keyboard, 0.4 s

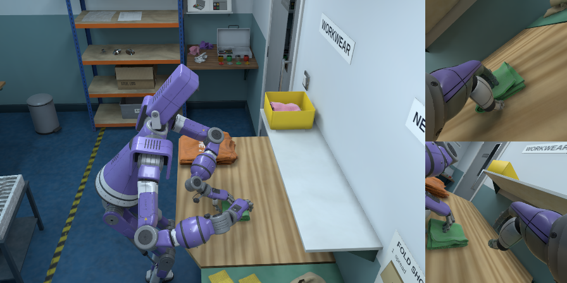R 142 1189 1203, 34 82 46, 49 -57 66, 28, tips 15 25 125, 21 69 125, 4 68 125, -13 69 122. L 73 1339 1374, 29 96 1, -96 29 -3, 42, tips 15 -19 124, 21 -76 126, 4 -75 125, -13 -76 122. Base. Camera 2141, 0 56 83, 100 -1 0

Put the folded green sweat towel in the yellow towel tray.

L> x15 thumb 0 -9 0 index 0 10 0 middle 0 9 1 ring 0 10 0
